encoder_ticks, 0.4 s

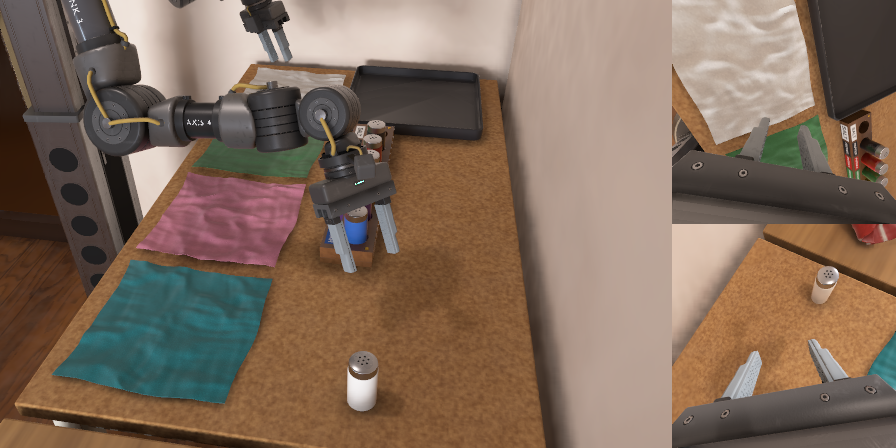R joints 13 23 7 88 2 -83 44, 537 -556 125, 29 -41 -87, -82 -57 0, 66. L joints -4 23 -43 133 10 -98 90, 336 161 134, 34 -5 -94, 74 -61 30, 40. Torso joints 906. Base. Camera 503 -1211 677, -2 80 -61, 100 3 0
2191,2314,2132,3048,2074,1109,2544,66,2004,2314,1559,3559,2166,933,3073,40,906,0,0,2048

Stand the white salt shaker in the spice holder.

2228,2334,2287,2933,1955,1189,2478,66,2005,2315,1558,3559,2164,932,3076,40,906,0,0,2048
